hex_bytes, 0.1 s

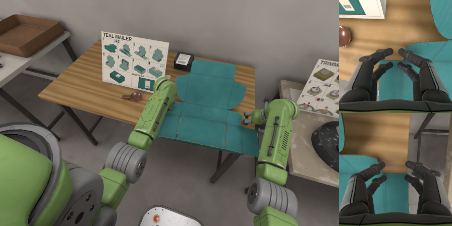R 422 676 449, 9 91 42, 97 1 -23, 43, tips 18 -30 147, 18 30 147, -18 30 147, -18 -30 147. L -31 677 556, -5 91 42, 96 16 -22, 10, tips 18 13 147, 18 -13 146, -18 -13 146, -18 12 147. Base. Camera 1514, 0 80 60, 100 0 0

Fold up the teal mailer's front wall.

8007FF85E7F98107F9A8080080080080080080080080080080080080080B804866800800800EAB800800800800800800800800800800800800800800800
